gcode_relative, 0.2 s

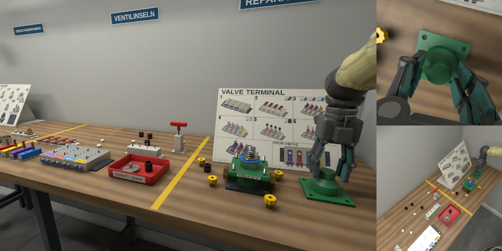R 891 -333 68, 0 1 -100, 16 -99 -1, 52. Base. Camera 308 -229 321, 84 48 -26, 49 -87 -1

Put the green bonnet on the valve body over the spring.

G91 G1 X-0.6 Y0.2 Z0.1 A0.0 B0.0 C0.0 S28.4
